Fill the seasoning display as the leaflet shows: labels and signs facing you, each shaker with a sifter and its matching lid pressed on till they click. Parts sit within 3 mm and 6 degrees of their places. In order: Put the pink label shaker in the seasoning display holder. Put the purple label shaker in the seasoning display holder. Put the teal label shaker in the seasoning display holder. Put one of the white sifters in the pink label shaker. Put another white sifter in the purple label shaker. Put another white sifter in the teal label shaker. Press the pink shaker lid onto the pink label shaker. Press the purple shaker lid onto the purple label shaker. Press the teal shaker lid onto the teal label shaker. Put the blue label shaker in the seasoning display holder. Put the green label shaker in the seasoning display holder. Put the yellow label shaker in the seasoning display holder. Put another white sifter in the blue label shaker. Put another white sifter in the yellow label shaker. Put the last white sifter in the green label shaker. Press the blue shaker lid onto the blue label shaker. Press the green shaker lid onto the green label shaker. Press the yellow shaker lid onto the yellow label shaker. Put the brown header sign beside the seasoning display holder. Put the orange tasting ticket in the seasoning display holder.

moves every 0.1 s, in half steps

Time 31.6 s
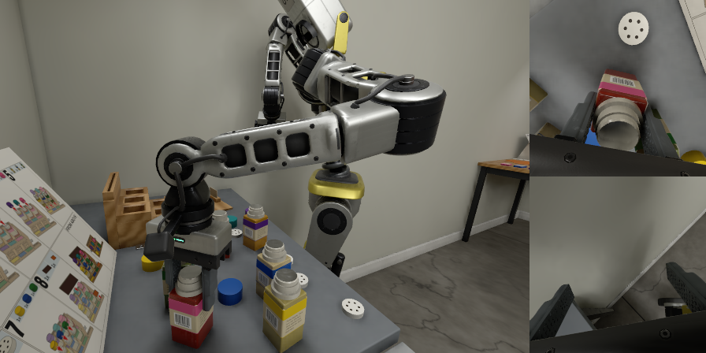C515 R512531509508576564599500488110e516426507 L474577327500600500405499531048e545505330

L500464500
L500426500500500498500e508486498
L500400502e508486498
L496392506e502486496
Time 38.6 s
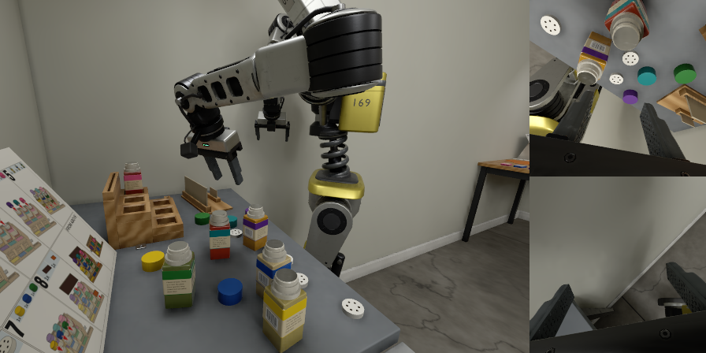C515 R512531509508576564599500487110e516426508 L483547392525588541415499553057e522489326

L576520461511486491500
L558514470508490494500
L531508484
hold
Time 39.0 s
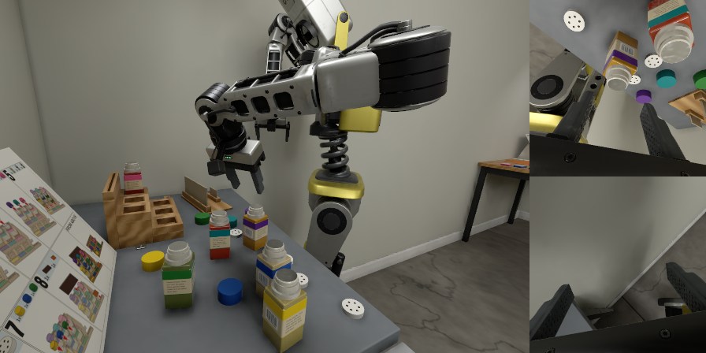C515 R512531509508576564599500487110e516426507 L493549387525585547412500548057e541491326

hold
hold
L509528517500496500500e500506500
L518556533500492500500
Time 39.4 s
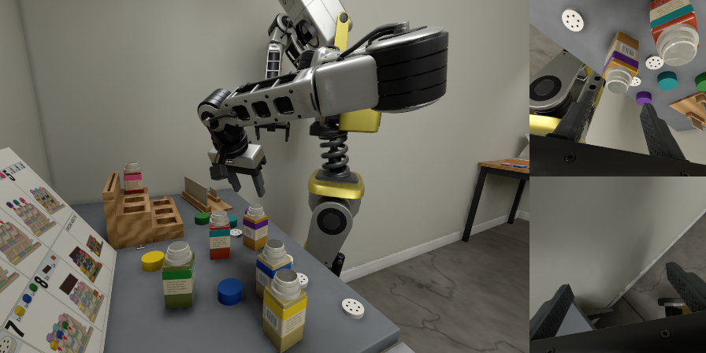C515 R512531509508576564599500488110e516426507 L494553389525585547411500546057e541492326

L520566539e472482494
L518562535e449470493
L514548527e449470493
L509532517500498500500e462478496
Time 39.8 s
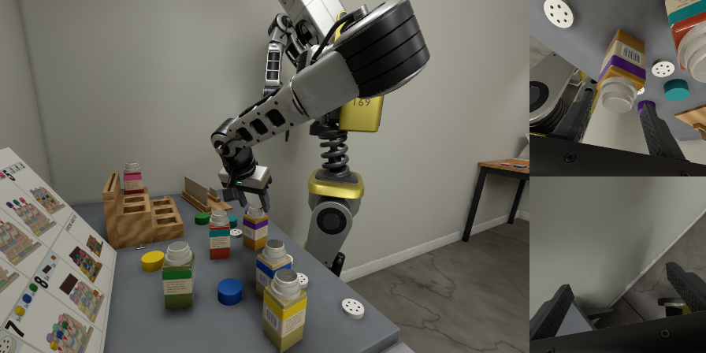C515 R512531509508576564599500487110e516426507 L498565396524585548411500545057e532487325

L504516508e480490499
Le492496500
L500500500
L500498500500500500460
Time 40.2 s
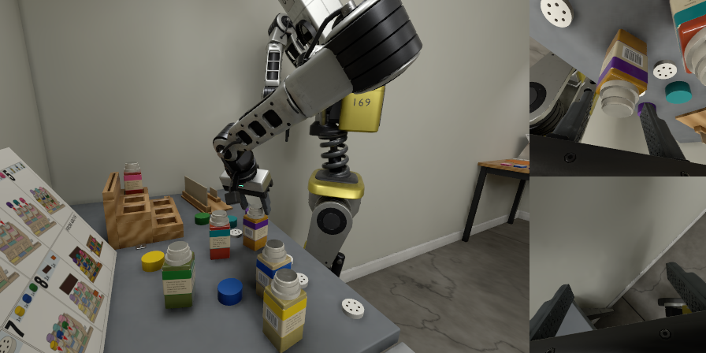C515 R512531509508576564599500488110e516426507 L498566397524585548410500544057e529486325

L500498500500500500460
L500500500500500500460
L500500500500500500490
L500500500500500500490
L500500500500500500490
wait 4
L486472507500502502500e492492500
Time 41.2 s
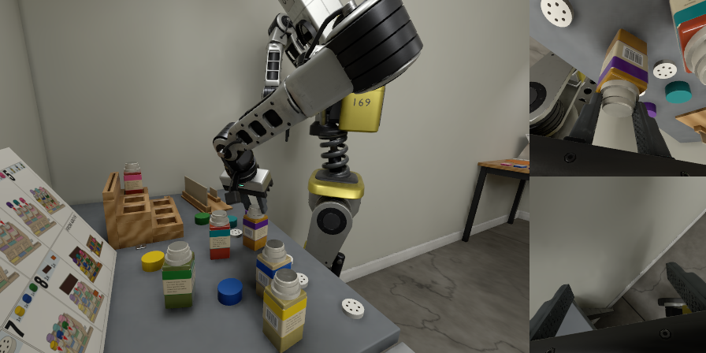C515 R512531509508576564599500487110e516426507 L498566397524585548410500544037e530485325

L467444514500504502500e482488499
L441442526500508500500e444500503
L418456537502512500500
L404464540500514500500
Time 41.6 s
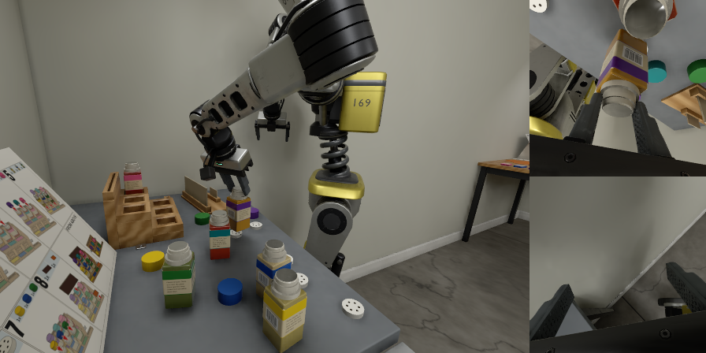C515 R512531509508576564599500488110e516426507 L486556401526585546413500549037e518485326

L402464540500514500500
L402464534500514500500
L401464526500512500500
L399464516500512502500
